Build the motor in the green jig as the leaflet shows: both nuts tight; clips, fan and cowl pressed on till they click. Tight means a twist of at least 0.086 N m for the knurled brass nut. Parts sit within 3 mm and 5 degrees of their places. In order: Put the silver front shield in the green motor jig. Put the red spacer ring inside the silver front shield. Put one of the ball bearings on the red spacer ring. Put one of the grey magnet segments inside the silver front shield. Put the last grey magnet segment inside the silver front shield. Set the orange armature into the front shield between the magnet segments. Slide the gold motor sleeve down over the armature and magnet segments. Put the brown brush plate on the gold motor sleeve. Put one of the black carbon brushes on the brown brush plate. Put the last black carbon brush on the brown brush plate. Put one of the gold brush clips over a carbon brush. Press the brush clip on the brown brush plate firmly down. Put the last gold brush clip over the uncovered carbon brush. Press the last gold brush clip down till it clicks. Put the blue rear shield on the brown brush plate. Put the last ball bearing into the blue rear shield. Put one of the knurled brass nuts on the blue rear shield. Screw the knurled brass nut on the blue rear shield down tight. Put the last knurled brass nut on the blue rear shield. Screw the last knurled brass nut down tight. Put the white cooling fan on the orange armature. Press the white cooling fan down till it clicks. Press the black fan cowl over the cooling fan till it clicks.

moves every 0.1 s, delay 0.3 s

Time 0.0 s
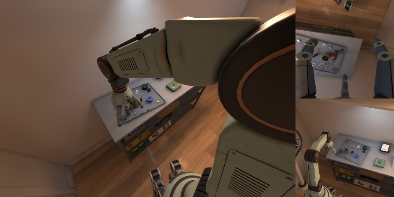C548 R472606325500600499405500469142t500418647i571541647m429541647e535514272

hold
B503498504
B511492516
B522485531
B532478546
B540474556
B545471563
B546471565
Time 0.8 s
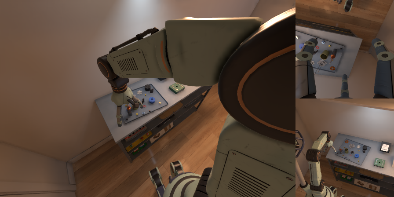C548 R472605325500600500405500469142t500418647i571541647m429541647e534513271

B544472562
B539475555
B531479545
B522485532
B511492517
